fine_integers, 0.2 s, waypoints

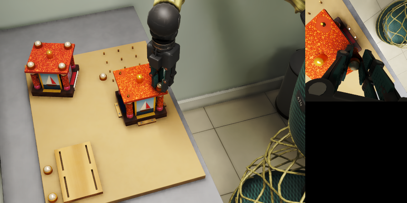R 566 -158 164, -1 0 -100, -75 66 1, 23. Camera 691 693 1077, -7 -64 -76, -99 11 0
56567,-15782,16419,12982,-28574,-99,2325

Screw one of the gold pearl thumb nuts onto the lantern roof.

56552,-15708,16242,12980,-28578,-90,1753
